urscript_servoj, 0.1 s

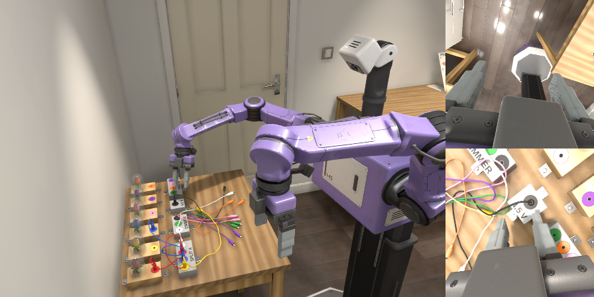R joints 110 67 62 78 -41 -78 -29, 584 -425 113, 24 30 -92, 81 -59 2, 37. L joints 158 16 20 73 14 -109 48, 530 249 382, 0 0 -100, 0 -100 0, 94. Torso joints 759. Base. Camera 798 718 882, -30 -83 -47, -93 36 -6
servoj([1.9149, 1.1760, 1.0777, 1.3541, -0.7199, -1.3662, -0.5067]) # right
rq_move(156) # right
servoj([2.7538, 0.2748, 0.3404, 1.2784, 0.2399, -1.9031, 0.8420]) # left
rq_move(0) # left
set_torso([0.759])
set_base([0.000, 0.000, 0.0000])

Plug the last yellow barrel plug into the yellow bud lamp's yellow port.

servoj([1.9754, 1.0507, 1.0337, 1.3390, -0.7313, -1.6143, -0.5016]) # right
rq_move(157) # right
servoj([2.7559, 0.2753, 0.3404, 1.2808, 0.2395, -1.9022, 0.8421]) # left
